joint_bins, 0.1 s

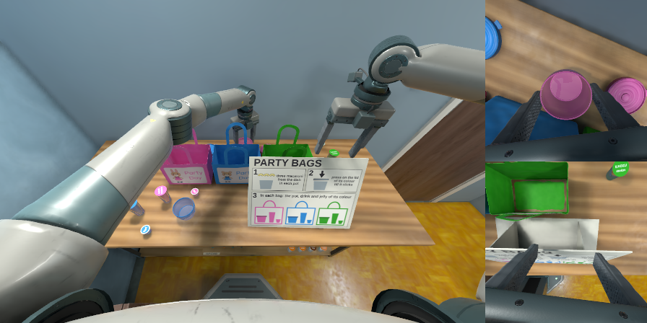R joints 106 57 -94 121 102 -94 72, 502 -298 289, 0 0 -100, -14 -99 0, 96. L joints 84 -2 -100 40 -87 79 -107, 768 -11 79, 1 0 -100, 51 -86 0, 82. Torso joints 776. Base. Head 0 49. Camera 136 -2 658, 66 0 -75, 0 -100 0

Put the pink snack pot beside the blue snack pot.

128 128 128 128 128 128 128 192 135 130 130 132 130 134 130 156 128 128 128 128 128 128
